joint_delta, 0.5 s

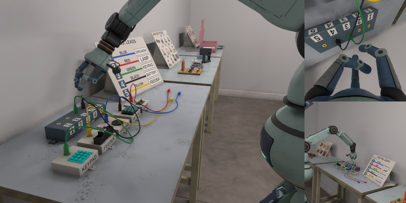R joints 9 45 77 50 40 -94, 685 3 140, 42 41 -81, 53 62 58, 29, tips 0 29 102, 17 9 146, -17 10 147. Torso joints 284. Base. Camera 191 722 378, 29 -90 -33, -95 -31 0

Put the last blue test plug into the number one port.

R518381616242513582499i500499500m500500500 B500500500
